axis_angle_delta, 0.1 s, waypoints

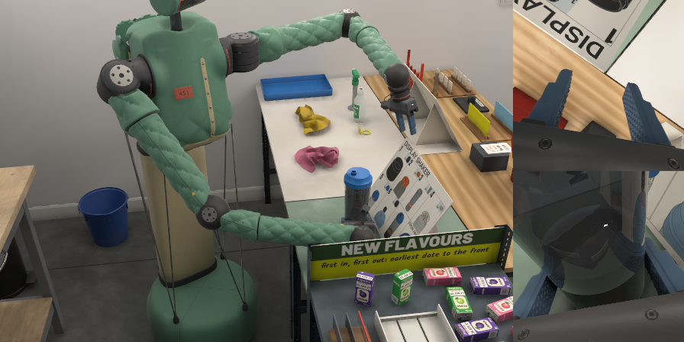R 625 374 831, -76 55 -34, 59 81 0, 78. L 572 649 1095, 26 13 -96, -96 13 -24, 52. Base. Camera 1849 -756 2074, -73 43 -53, 53 85 -4

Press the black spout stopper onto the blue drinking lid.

right position: 0.0 0.0 0.0; rotation: -0.59 0.81 -0.05 0.2; gripper: 7.2
left position: -0.2 3.4 -3.2; rotation: -0.30 -0.14 0.94 19.1
base: 0.0 0.0 0.0
